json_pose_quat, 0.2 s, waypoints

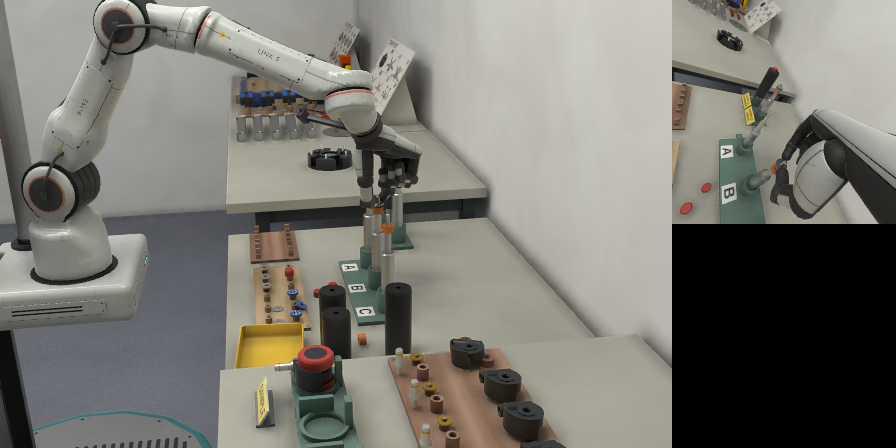R 686 -42 192, 2 3 -100, 66 75 3, 5, tips 24 47 155, 25 84 157, 9 63 95, -14 60 84, -31 58 76. Base. Camera 425 -1483 701, 11 93 -35, 99 -13 -3
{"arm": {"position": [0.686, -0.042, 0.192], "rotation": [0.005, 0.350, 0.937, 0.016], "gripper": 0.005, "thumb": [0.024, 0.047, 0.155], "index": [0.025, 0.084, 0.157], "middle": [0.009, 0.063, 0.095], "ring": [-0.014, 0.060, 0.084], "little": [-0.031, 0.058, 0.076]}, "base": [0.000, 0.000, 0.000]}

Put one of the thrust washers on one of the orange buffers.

{"arm": {"position": [0.687, -0.043, 0.187], "rotation": [0.006, 0.350, 0.937, 0.016], "gripper": 0.000, "thumb": [0.025, 0.050, 0.153], "index": [0.026, 0.080, 0.156], "ring": [-0.014, 0.059, 0.084], "little": [-0.030, 0.057, 0.076]}}
